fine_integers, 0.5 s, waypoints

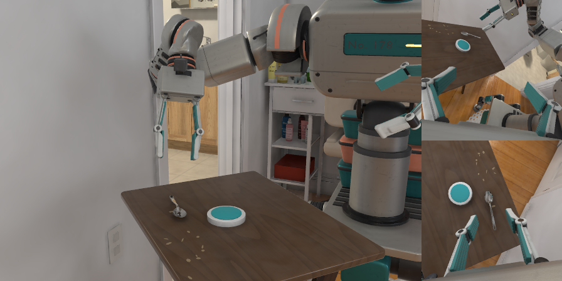R 591 -373 863, 39 15 -91, 63 -76 15, 64. L 501 19 973, -11 -85 -52, -90 -13 41, 144. Camera 1378 94 1133, -87 -42 -26, -44 90 -1
59093,-37272,86332,28730,10834,6635,6404,50084,1872,97328,17833,-12258,5589,14400

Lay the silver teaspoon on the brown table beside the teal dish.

57429,-37957,90547,28781,10869,6557,6406,50077,1876,97336,17840,-12263,5587,14400
